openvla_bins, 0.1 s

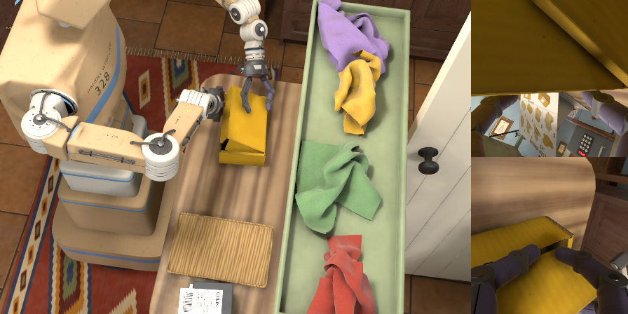R -44 -168 1856, 25 -9 97, 9 -99 -11, 14, tips 0 -18 146, 0 13 145. L 72 -155 1845, 7 99 11, 76 -12 64, 67, tips 0 42 146, 0 -41 147. Base. Camera 1646, 1 -48 -88

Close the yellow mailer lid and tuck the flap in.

125 127 127 128 128 128 44 128 125 128 128 132 129 127 127 129 130 138 130 141 128 128 128 128 128 128 128 128 128
